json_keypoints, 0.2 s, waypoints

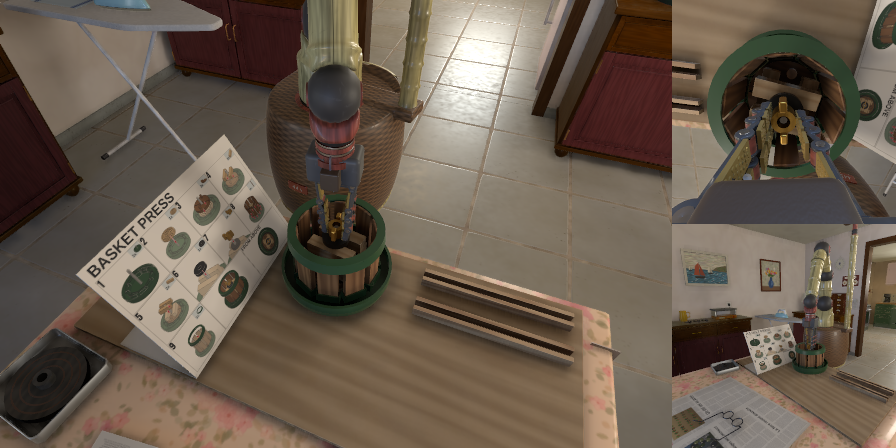R 377 228 953, -2 0 -100, 32 -95 0, 29. Base. Camera 852 516 1519, -60 -36 -71, -52 86 0
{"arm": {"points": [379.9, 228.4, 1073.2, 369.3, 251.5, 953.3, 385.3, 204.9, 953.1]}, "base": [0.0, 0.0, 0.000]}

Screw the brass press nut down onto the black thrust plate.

{"arm": {"points": [379.5, 228.6, 1072.9, 389.2, 245.1, 952.7, 366.1, 212.0, 953.1]}, "base": [0.4, -0.5, 0.000]}
